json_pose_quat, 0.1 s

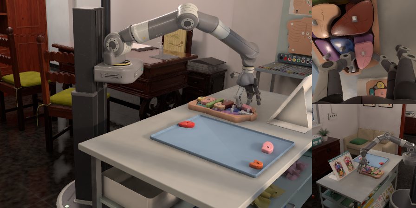R 729 114 876, 0 0 -100, 62 78 0, 49, tips 0 -38 176, 30 97 176, 0 35 178, -30 95 176. Base. Camera 596 -1759 1450, -17 93 -31, 98 19 4
{"arm": {"position": [0.729, 0.114, 0.876], "rotation": [0.002, 0.329, 0.944, -0.001], "gripper": 0.049, "thumb": [0.000, -0.038, 0.176], "index": [0.030, 0.097, 0.176], "middle": [0.000, 0.035, 0.178], "ring": [-0.030, 0.095, 0.176]}, "base": [0.000, 0.000, 0.000]}

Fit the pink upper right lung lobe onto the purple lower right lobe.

{"arm": {"position": [0.728, 0.113, 0.890], "rotation": [0.000, 0.333, 0.943, 0.003], "gripper": 0.054, "thumb": [0.000, -0.040, 0.176], "index": [0.030, 0.096, 0.176], "middle": [0.000, 0.037, 0.178], "ring": [-0.030, 0.096, 0.176]}}
